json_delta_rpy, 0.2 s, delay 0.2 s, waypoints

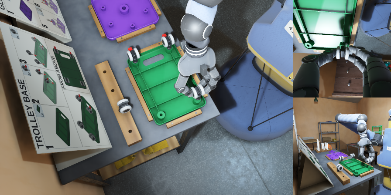R 542 -130 87, 8 27 -96, -95 31 1, 29, tips 0 -25 176, 15 27 178, -15 27 178. Base. Camera 866 29 917, -21 -28 -94, -74 67 -4

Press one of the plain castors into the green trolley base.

{"arm": {"position": {"x": 0.0, "y": -0.8, "z": -20.0}, "rotation": {"roll": 0.3, "pitch": 0.2, "yaw": -0.6}, "grip": 0.10, "thumb": {"thumb_x": 0.0, "thumb_y": 27.9, "thumb_z": -12.3}, "index": {"index_x": 0.0, "index_y": -24.7, "index_z": -8.9}, "middle": {"middle_x": 0.0, "middle_y": -23.5, "middle_z": -8.7}}, "base": {"forward": -0.4, "left": 0.0, "turn_left": 0.0}}
